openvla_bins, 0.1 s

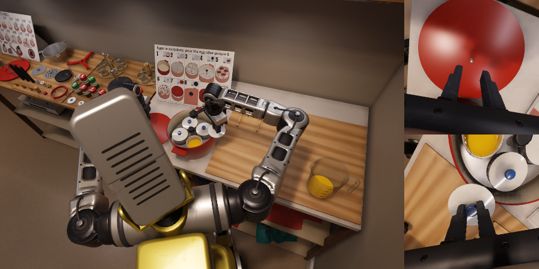R 62 -27 1019, 12 57 81, -50 -67 55, 17. L -273 -69 1169, 12 57 81, 31 -80 52, 30. Base. Camera 964, -12 -58 -81

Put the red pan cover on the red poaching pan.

109 131 128 124 116 111 0 128 128 128 128 128 128 70 128 128 128
